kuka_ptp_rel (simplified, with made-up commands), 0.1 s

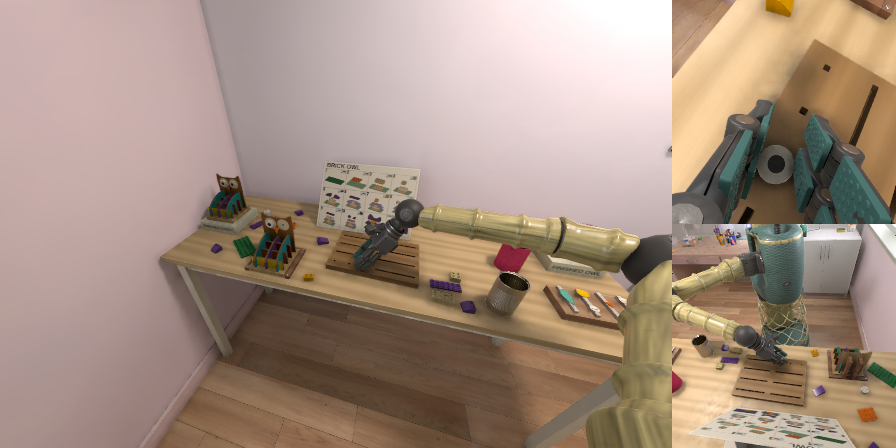R joints 99 61 77 112 113 54 -37, 708 -181 53, 10 57 -82, 98 -18 0, 28. Torso joints 486. Base. Head -8 33. Camera 139 -13 576, 84 -11 -54, -14 -99 0

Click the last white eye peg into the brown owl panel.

PTP_REL {A1 0.23, A2 -0.02, A3 0.09, A4 0.01, A5 0.14, A6 0.21, A7 0.12}
GRIP(0.0)
